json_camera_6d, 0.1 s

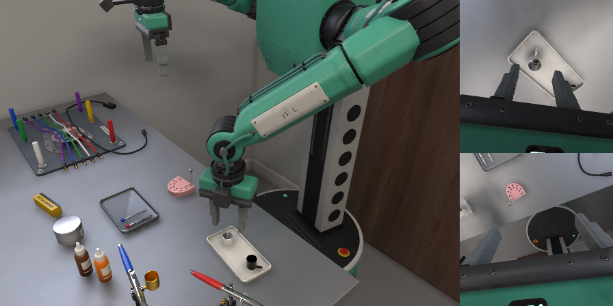R -181 -219 898, 0 85 53, -46 -47 75, 110. L -2 151 799, 1 85 53, 93 19 -31, 49. Camera 620, 0 -85 -53
{"right": {"position": [-0.181, -0.219, 0.898], "rotation": [-0.888, 0.248, -0.386, -0.459, -0.471, 0.753], "gripper": 0.110}, "left": {"position": [-0.002, 0.151, 0.799], "rotation": [0.362, -0.495, 0.790, 0.932, 0.187, -0.310], "gripper": 0.049}}

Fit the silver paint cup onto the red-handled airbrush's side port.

{"right": {"position": [-0.181, -0.218, 0.898], "rotation": [-0.888, 0.247, -0.387, -0.459, -0.470, 0.754], "gripper": 0.110}, "left": {"position": [-0.005, 0.164, 0.809], "rotation": [0.354, -0.498, 0.791, 0.935, 0.182, -0.304], "gripper": 0.035}}
